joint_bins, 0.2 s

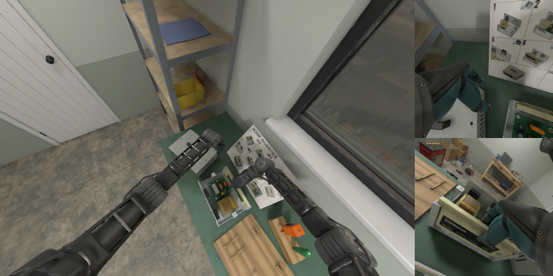R joints 37 28 -63 67 92 -75 -107, 434 -121 118, -1 9 -100, -60 79 8, 15, tips 13 31 124, 19 60 125, 5 61 124, -10 43 56. L joints 39 0 -39 52 26 -65 24, 595 6 160, -36 -15 -92, -93 16 34, 26, tips 15 -18 124, 15 -76 125, 6 -43 74, -10 -40 66. Torso joints 597. Base. Head 11 59. Camera 227 13 946, 51 10 -86, 20 -98 0

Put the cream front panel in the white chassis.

128 126 128 124 128 129 126 2 128 128 128 128 128 128 128 128 128 128 128 128 128 128 128 128 128 128 128 70 128 128 128 128 128 128 128 128 128 128 128 128 128 128 128 128 128 128
